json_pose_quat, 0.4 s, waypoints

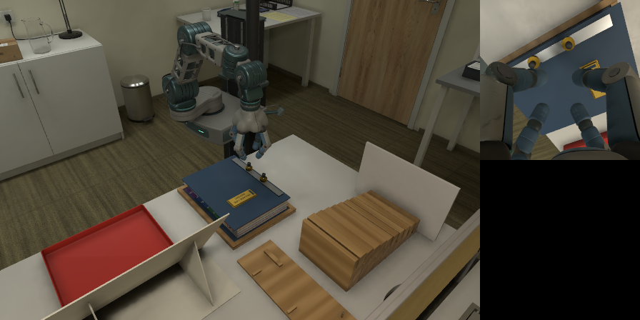R 261 471 945, 0 0 -100, 98 20 0, 50, tips 0 -35 158, 34 0 158, 0 34 158, -34 0 158. Base. Camera 929 1134 1597, -55 -59 -59, -72 69 -1
{"arm": {"position": [0.261, 0.471, 0.945], "rotation": [0.001, 0.633, 0.774, -0.002], "gripper": 0.050, "thumb": [0.000, -0.035, 0.158], "index": [0.034, 0.000, 0.158], "middle": [0.000, 0.034, 0.158], "ring": [-0.034, 0.000, 0.158]}, "base": [0.000, 0.000, 0.000]}

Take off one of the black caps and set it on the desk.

{"arm": {"position": [0.223, 0.490, 0.938], "rotation": [0.000, 0.662, 0.749, -0.001], "thumb": [0.000, -0.034, 0.158], "index": [0.035, 0.000, 0.158], "middle": [0.000, 0.035, 0.158], "ring": [-0.035, 0.000, 0.158]}}
